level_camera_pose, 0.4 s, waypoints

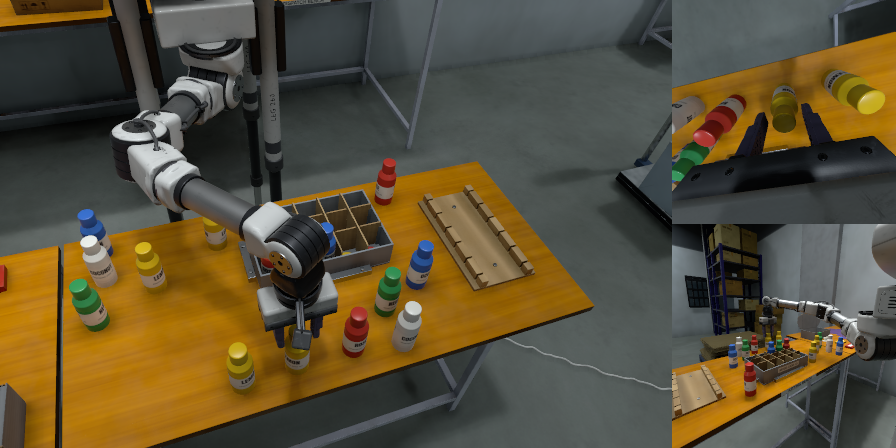R -18 716 413, 0 100 0, -94 0 -34, 48. Base. Camera 824, 5 73 68, 100 -6 0
R496679353500600500406500466048 B500500500

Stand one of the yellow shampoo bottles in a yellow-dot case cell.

R496679353500600500406500466022
